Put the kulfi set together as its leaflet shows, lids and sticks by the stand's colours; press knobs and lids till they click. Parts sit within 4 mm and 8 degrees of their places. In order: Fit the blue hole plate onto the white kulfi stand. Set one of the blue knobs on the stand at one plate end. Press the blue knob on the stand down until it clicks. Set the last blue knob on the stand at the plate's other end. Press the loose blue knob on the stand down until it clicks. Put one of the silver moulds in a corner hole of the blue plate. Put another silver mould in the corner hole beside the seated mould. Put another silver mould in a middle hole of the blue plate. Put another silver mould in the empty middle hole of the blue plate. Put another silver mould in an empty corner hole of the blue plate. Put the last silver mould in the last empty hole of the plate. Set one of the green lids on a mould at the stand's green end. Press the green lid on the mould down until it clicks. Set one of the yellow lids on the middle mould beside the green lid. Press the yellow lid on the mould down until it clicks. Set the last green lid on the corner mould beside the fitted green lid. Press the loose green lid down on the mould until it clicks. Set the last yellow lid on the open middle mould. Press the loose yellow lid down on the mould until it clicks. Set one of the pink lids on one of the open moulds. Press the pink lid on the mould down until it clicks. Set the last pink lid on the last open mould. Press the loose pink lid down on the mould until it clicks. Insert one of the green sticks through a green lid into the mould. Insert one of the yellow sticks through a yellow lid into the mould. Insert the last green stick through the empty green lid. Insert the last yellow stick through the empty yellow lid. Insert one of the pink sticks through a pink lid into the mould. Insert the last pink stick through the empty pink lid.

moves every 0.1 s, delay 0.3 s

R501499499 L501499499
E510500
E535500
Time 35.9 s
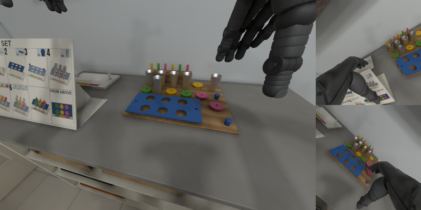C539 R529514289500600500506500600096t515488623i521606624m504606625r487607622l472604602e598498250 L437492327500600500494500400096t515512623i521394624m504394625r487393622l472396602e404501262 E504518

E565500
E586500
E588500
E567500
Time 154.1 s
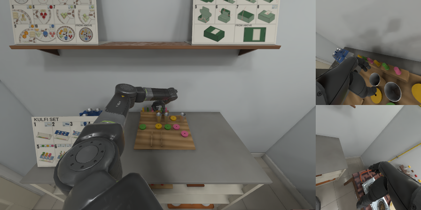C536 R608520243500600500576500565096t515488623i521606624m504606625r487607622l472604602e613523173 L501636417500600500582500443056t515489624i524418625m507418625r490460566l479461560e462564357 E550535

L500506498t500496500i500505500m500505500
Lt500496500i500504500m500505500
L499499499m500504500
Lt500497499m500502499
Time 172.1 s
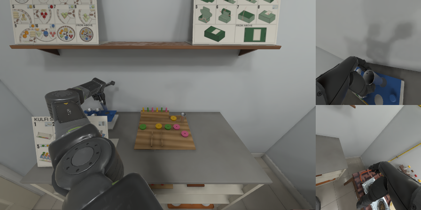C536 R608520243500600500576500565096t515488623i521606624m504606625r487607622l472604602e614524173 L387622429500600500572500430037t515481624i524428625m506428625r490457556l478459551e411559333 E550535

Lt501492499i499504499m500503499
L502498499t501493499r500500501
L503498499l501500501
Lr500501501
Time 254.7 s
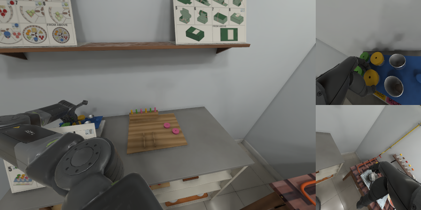C536 R608520243500600500576500565096t515488623i521606624m504606625r487607622l472604602e614523174 L352639386500600500583500444047t515485625i524422625m506422625r490457556l478458551e391562301 E550535

Lt501491499i499504500m501504499
Lt500497500i500501500m500501500
Lt500501500i500499500m500499500
Lt500501500i500499500
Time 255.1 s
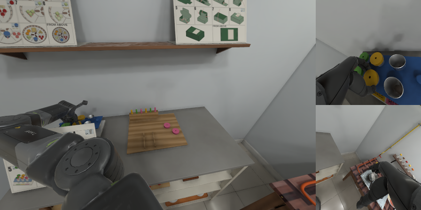C536 R608520243500600500576500565096t515488623i521606624m504606625r487607622l472604602e614523173 L352639386500600500583500444047t515485625i524422625m506422625r490457556l478458551e391562301 E550535

Lt500502500i500498500m500498500
Lt500502500i500498500m500498500
Lt500504500i500496500m500496500
Li500497500m500497500r500500501l500500501
Lt500502500r500501502l500502504
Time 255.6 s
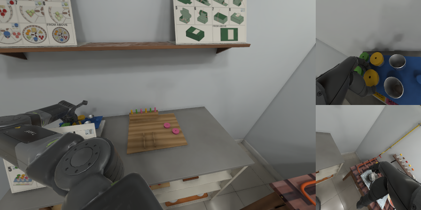C536 R608520243500600500576500565096t515488623i521606624m504606625r487607622l472604602e614523173 L352639386500600500583500444053t515487625i524420625m506419625r490457556l478458551e391562301 E550535

Lr500502506l500501503
L502497499r500501504l501502505
L502492499l500500503
L501488500r500500502l500500503
L502489500l500500502
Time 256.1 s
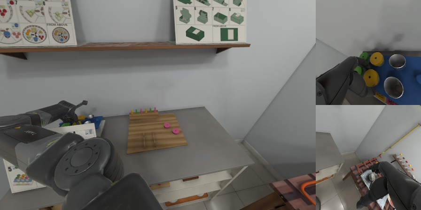C536 R608520243500600500576500565096t515488623i521606624m504606625r487607622l472604602e614523173 L352640386500600500583500444058t515490625i524417625m506416625r490459559l478460554e391562301 E550535

L503493500t500499500r500500502
L503496500r500500502l501500501
Lr500500502l501500501
Lr500500502
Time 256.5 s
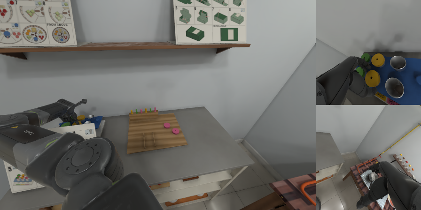C536 R608520243500600500576500565096t515488623i521606624m504606625r487607622l472604602e614523173 L352636386500600500583500444059t515490625i524417625m506416625r490459563l478460558e391561300 E550535

Lt500498500i500503500m500503500r500501502l500501501
Lt500492500i500508500m500508500
Lt500489500i500512500m500512500
Lt500489500i500512500m500512500
Lt500489500i500511500m500511500
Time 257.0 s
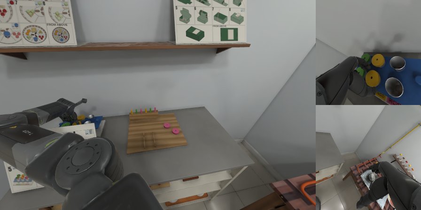C536 R608520243500600500576500565096t515488623i521606624m504606625r487607622l472604602e614523173 L352636386500600500583500444057t515489625i524417625m506417625r490459566l479461559e391561300 E550535

Lt500491500i500506500m500505500
Lt500496500i499504500m500504500
Lt500498499i499503499m500502499
Lt501494498i499504499m500505499r500499498l500499498
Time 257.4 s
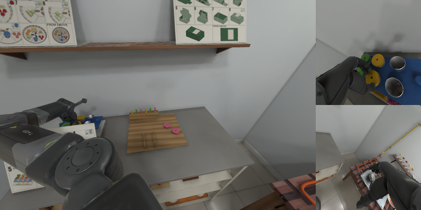C536 R608520243500600500576500565096t515488623i521606624m504606625r487607622l472604602e614523173 L352636386500600500583500444030t515477625i524432626m506432626r490460566l479461560e391561300 E550535

L501500500t500499500i501500500m500501500r500499500l501500500
L501503500i500498501
L502506500r500500501l500500501
L502509500m500499500
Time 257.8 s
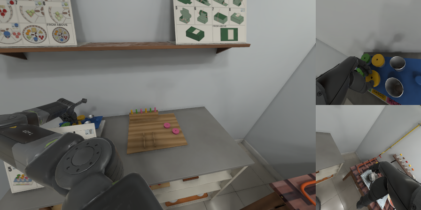C536 R608520243500600500576500565096t515488623i521606624m504606625r487607622l472604602e614523173 L352636386500600500583500444016t515469624i523438625m506437625r490460565l478461559e391561300 E550535

L501512500
L501515500499500500500
Li501499500
L500515500i501500500
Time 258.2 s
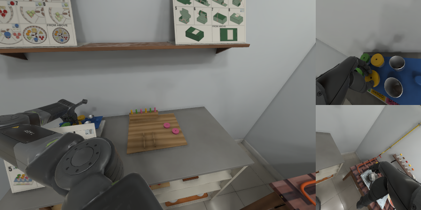C536 R608520243499600501576500565096t515488623i521606624m504606625r487607622l472604602e613524174 L352637387500600501582501443019t515470624i523436625m506436625r490459566l479461560e391562301 E550535

hold
Lt500502501m500499501
hold
L500508500t501505501i500498500m500497501
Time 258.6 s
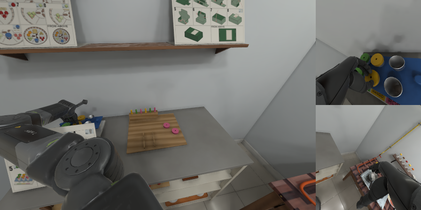C536 R607520244499600501576500565096t515488623i521606624m504606625r487607622l472604602e613523175 L351637388500600501582501443019t515469624i524435625m506436625r490459566l478461560e390562303 E550535

L500495500t501506501
L505480504t501511500i500493500m501492501
L514464511t500514500i500488500m500487500
L527465519t500514500i500486500m500486500
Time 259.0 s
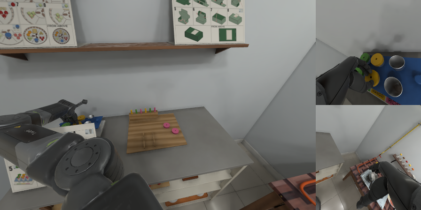C536 R607520244500600500576500565096t515488623i521606624m504606625r487607622l472604602e613523175 L352637387500600500582500443022t515472624i524434625m506434625r490459566l478461560e391561301 E550535

L540479527t500513500i500486500m500487500
L547494533t500508500
L549500536
L550501533
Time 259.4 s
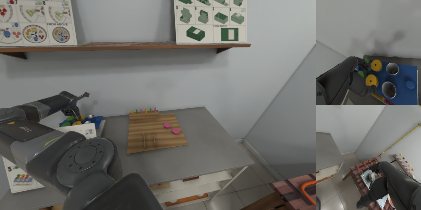C536 R608520243500600500576500565096t515488623i521606624m504606625r487607622l472604602e614523173 L359626392500600500583500444051t515486625i524421625m506420626r490459566l478461560e392557301 E550535

L553501528
L554500521e513505523
L557499518
L558499515
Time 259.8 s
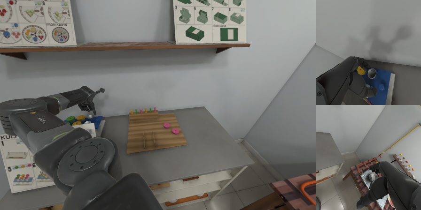C536 R608520243500600500576500565096t515488623i521606624m504606625r487607622l472604602e614523173 L381627406500600500583500444063t515492625i524414625m507415626r490459566l478461560e398556316 E550535

L559500513
L559501511
L559501509
L558500508
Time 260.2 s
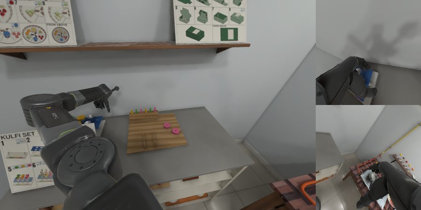C536 R608520243500600500576500565096t515488623i521606624m504606625r487607622l472604602e614523173 L403627414500600500583500444063t515492625i524414625m507415626r490459566l478461560e404557325 E550535

L559500506
L560500506
L560500505
L559500505
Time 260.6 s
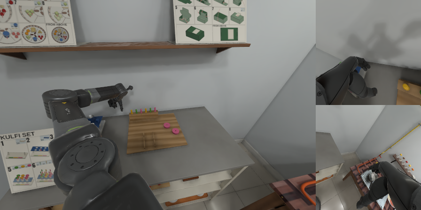C536 R608520243500600500576500565096t515488623i521606624m504606625r487607622l472604602e614523173 L424627417500600500583500444063t515492625i524414625m507415626r490459566l478461560e410558332 E550535

L558501503
L559500502
L559500500500501500500e535500520
L559500497e538501518
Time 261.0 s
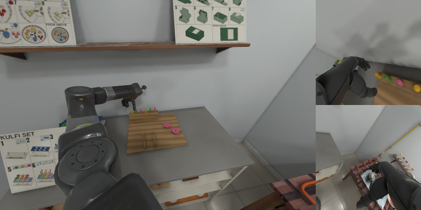C536 R608520243500600500576500565096t515488623i521606624m504606625r487607622l472604602e613523173 L448628419500600500583500444063t515492625i524414625m507415626r490459566l478461560e421559342 E550535

L559499495e538500516
L558500491
L558499489
L556500484
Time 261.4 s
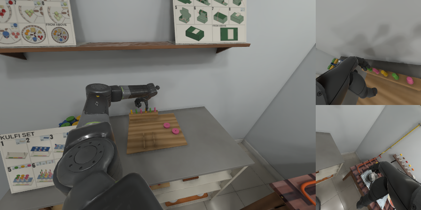C536 R608520243500600500576500565096t515488623i521606624m504606625r487607622l472604602e613523173 L471628419500600500582500443063t515492625i524414625m507415626r490459566l478461560e435560350 E550535

L555501480
L554505477
L551511476
L543520478
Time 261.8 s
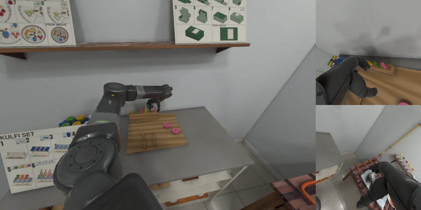C536 R607520243500600500576500565096t515488623i521606624m504606625r487607622l472604602e613523173 L494629415500600500582500443063t515492625i524414625m507415626r490459566l478461560e451561355 E550535

L532529483e532512500
L519532490
L509527495
L502520498
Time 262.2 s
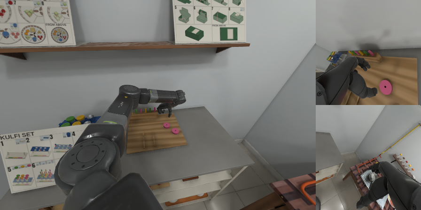C536 R607520243500600500576500565096t515488623i521606624m504606625r487607622l472604602e613523173 L515637406499600500582501443063t515492625i524414625m507415626r490459566l478461560e469566357 E550535

L500512499
L499507499
L500504499
L500503499
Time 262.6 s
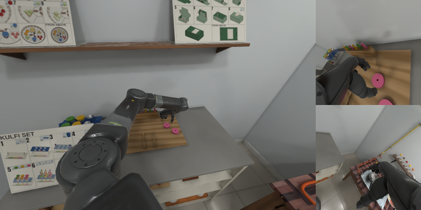C536 R607520243499600500576500565096t515488623i521606624m504606625r487607622l472604602e613523173 L517646405499600500582500443063t515492625i524414625m507415626r490459566l478461560e473570356 E550535

hold
L499500499
hold
hold
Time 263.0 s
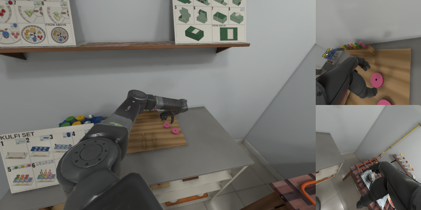C536 R607520243500600500576500565096t515488623i521606624m504606625r487607622l472604602e613523173 L518648405500600500582500443063t515492625i524414625m507415626r490459566l478461560e473571356 E550535

hold
hold
hold
L499499499
L498499498
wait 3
L500507499
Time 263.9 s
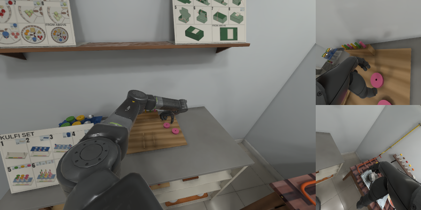C536 R607520243499600500576500565096t515488623i521606624m504606625r487607622l472604602e613523173 L517648405500600500582500443063t515492625i524414625m507415626r490459566l478461560e473571356 E550535

L500517499
L500523499
L499522499t500497500i500503500m500503500
L499518499500500499500t500495500i500506500m500505500
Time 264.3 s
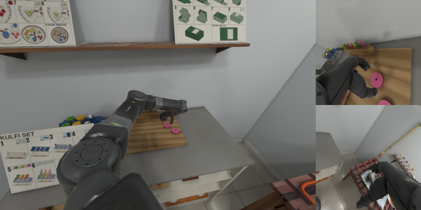C536 R607520243500600500576500565096t515488623i521606624m504606625r487607622l472604602e613523173 L517650405500600500582500443063t515492625i524414625m507415626r490459566l478461560e473572356 E550535

L500514499t500495500m500505500
L500507499t500495500i500505500m500506500
Lt500496500i500504500
Lt500496500
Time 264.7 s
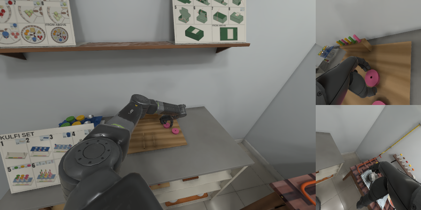C536 R607520243499600500576500565096t515488623i521606624m504606625r487607622l472604602e613523173 L517660405500600500582499443054t515488625i524419625m507419626r490459566l478461560e476577354 E550535

Lt500494499m500503499r500500499
Lt501482497i499507499m499508497r500500497l501500497
Lt502472494i499513498m499513496
Lt501476495i499512498m500512497r500500497
L499491500t501479496r500500497l501500497
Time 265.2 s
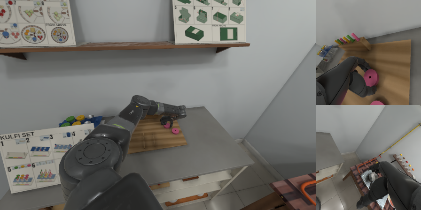C536 R607520243500600500576500565096t515488623i521606624m504606625r487607622l472604602e613523173 L517661405500600500582500443049t515486625i524422625m507422626r490459566l478461560e476578354 E550535

L499479500t501482497i499511499m500510498e494487503
L497464499t501484498i499509499m500509498r500500497l500500498e487479505
L493452499t500486498i499508499m500508498r500500497l500500498e481475506
L484446499t500488499i499507500m500507499l500500498e472474505
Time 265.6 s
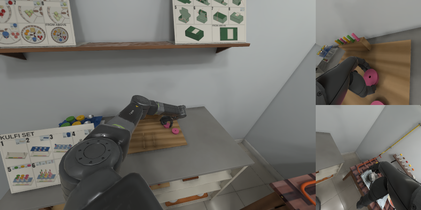C536 R607520243499600500576500565096t515488623i521606624m504606625r487607622l472604602e613523173 L517659405500600500582500443047t515484624i524422625m507423625r490460562l479461556e475576355 E550535

L476446499t500489499i499506499m500506499r500499497l500499498e466475503
L466452500t501489499
L457461500t501490499i499505499m500505499l500499499
L450470501r499499499l500499499
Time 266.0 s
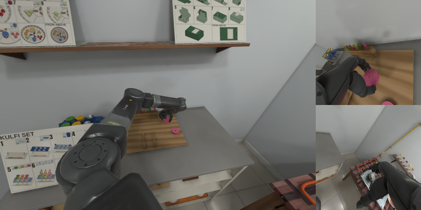C536 R607520243499600500576500565096t515488623i521606624m504606625r487607622l472604602e613523173 L514643405501600500582500443047t515485624i524423625m507423625r491460559l479461553e468568357 E550535

L446480501t501489499
L442488501t501488499r499499499l500499499
L441494500r500499499
L441497500
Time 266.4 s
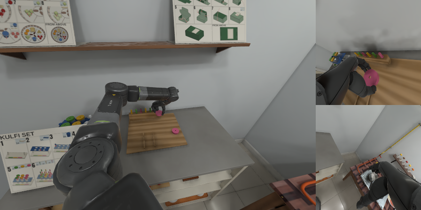C536 R607520243499600500576500565096t515488623i521606624m504606625r487607622l472604602e613523173 L498626405501600500582500443048t515486624i524423625m507423625r490459557l479459552e450561355 E550535

L441498500t500489499
L441498501
L441499500
L441499500
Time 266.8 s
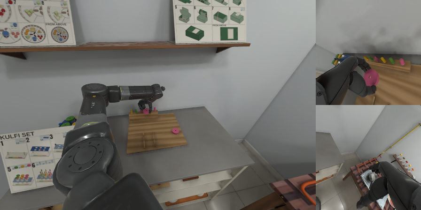C536 R607520243499600500576500565096t515488623i521606624m504606625r487607622l472604602e613523173 L475623405501600500582499443048t515486625i523423625m507423625r490457556l478458551e431559348 E550535

L442498500
L442498501500499501500
Re500499500 L441499501e475500474
L441499501e477502474
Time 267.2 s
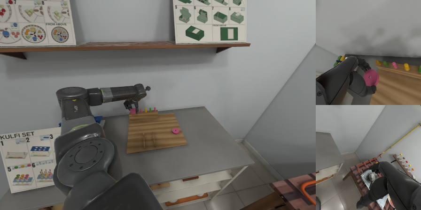C536 R608519243500600500576500565096t515488623i521606624m504606625r487607622l472604602e614523173 L448623406501600500582499443048t515486625i523423625m507423625r490457556l478458551e412558334 E550535

L441499501
L442499501
L442498501
L442498501
